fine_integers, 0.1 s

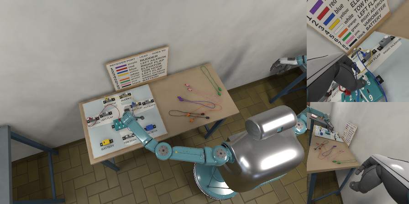R 471 -390 243, -4 31 -95, 75 64 18, 15, tips 15 26 124, 15 68 125, 6 44 74. L 567 633 75, 0 0 -100, -100 0 0, 14, tips 15 -26 124, 15 -67 125, 7 -44 74. Base. Camera 25 622 1356, 41 -13 -90, -33 -94 -2
47124,-38956,24311,-12120,-26926,-4020,1482,1513,2599,12423,1525,6793,12508,632,4370,7410,56662,63270,7520,22232,-22152,-38,1437,1518,-2620,12416,1499,-6745,12514,662,-4368,7441,0,0,0

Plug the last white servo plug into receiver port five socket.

47133,-38972,24267,-12121,-26922,-4019,1460,1530,2584,12372,1519,6728,12508,625,4396,7407,56663,63269,8920,22231,-22151,-30,1543,1523,-2553,12420,1456,-6783,12519,657,-4372,7480,1,17,-1
